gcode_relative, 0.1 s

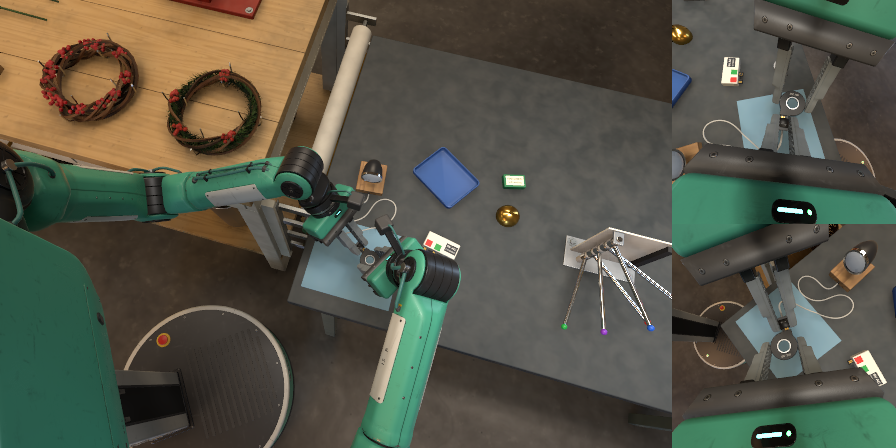R 573 66 1000, -21 44 -87, 91 42 0, 38. L 559 106 999, 35 -55 -76, -85 -53 -1, 14. Camera 428 -118 1850, 12 31 -94, 94 -35 0

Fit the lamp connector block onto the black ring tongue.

T1 G91 G1 X-0.2 Y-0.5 Z0.2 A-0.1 B0.2 C-0.2 S28.5
T2 G91 G1 X1.1 Y-0.2 Z-0.2 A0.0 B0.0 C0.0 S7.7
